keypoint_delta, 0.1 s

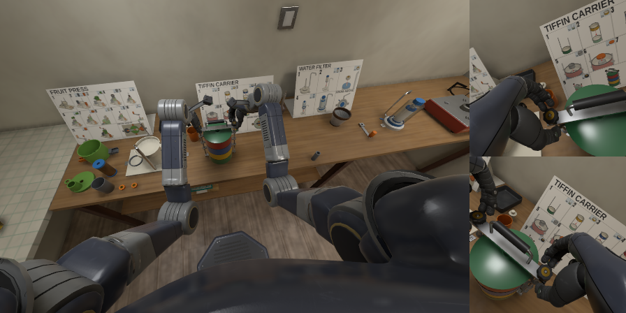R 0 504 496, -20 98 -9, -39 1 92, 33, tips 15 23 124, 24 71 125, 7 71 125, -10 40 65, -22 39 59. L -158 501 469, 21 97 9, 39 0 -92, 34, tips 15 -23 124, 24 -71 125, 6 -71 125, -10 -41 65, -22 -40 58. Base. Camera 744, 0 84 54, 100 0 0

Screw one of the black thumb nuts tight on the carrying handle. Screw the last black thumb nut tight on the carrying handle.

R494500511534500491490500470t500500500i500500500m500499500r500500500l501500501 L507500491502500536471500503t500500500i500500500m500500500r500500500l501501502 B500500500
